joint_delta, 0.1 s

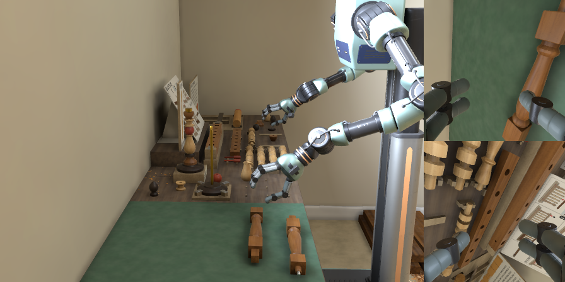R joints -46 41 122 -24 -39 36, 365 -413 163, 75 -24 -62, 66 42 63, 53, tips 0 -36 145, 12 34 146, -12 34 146. L joints -32 45 106 5 -26 47, 435 447 137, 75 9 -65, -64 -11 -76, 54, tips 0 36 145, 12 -35 146, -12 -35 146. Torso joints 822. Base. Camera 501 1865 681, 6 -96 -26, -100 -6 -1

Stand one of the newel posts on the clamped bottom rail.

R540418545556367404501t500500500i500500500m500500500 L533476495517401409501t500500500i500500500m500500500
